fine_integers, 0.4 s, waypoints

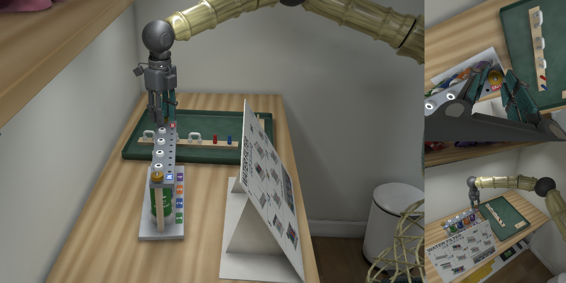R 932 -139 1002, 0 0 -100, -66 -75 0, 36. Base. Camera 815 1047 1557, -2 -88 -48, -100 2 0
93246,-13919,100227,-29361,11176,-25,3606,0,0,0

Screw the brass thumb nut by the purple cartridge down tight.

93307,-14009,100200,-31335,-1927,-24,3608,-20,5,-1
